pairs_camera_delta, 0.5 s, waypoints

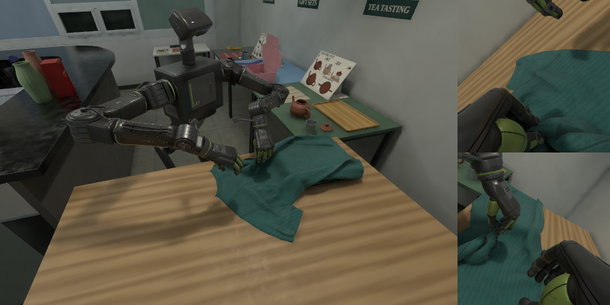R 1 55 767, 15 66 73, 98 -18 -4, 30, tips 15 24 124, 20 69 125, 4 69 125, -13 70 121, -28 72 109. L 138 29 918, 3 78 63, -22 -61 76, 0, tips 15 -42 125, 22 -54 127, 5 -51 127, -13 -47 122, -28 -49 109. Base. Camera 1488, -3 -78 -63

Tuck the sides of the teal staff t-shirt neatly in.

R: position x=+8 y=+0 z=-20 rotation rx=+1.6 ry=+1.2 rz=+0.7 grip=-1 thumb thumb_x=-1 thumb_y=+1 thumb_z=+0 index index_x=+0 index_y=-1 index_z=+0 middle middle_x=+1 middle_y=+0 middle_z=-1 ring ring_x=+0 ring_y=+0 ring_z=+0 little little_x=+0 little_y=+0 little_z=+0 | L: position x=+4 y=+26 z=+7 rotation rx=-0.4 ry=-3.8 rz=-3.5 grip=+1 thumb thumb_x=+5 thumb_y=-37 thumb_z=-19 index index_x=-2 index_y=+22 index_z=-11 middle middle_x=+0 middle_y=+13 middle_z=-7 ring ring_x=+0 ring_y=+0 ring_z=+0 little little_x=+0 little_y=+0 little_z=+0 | base forward=+0 left=+0 turn_left=+0.0
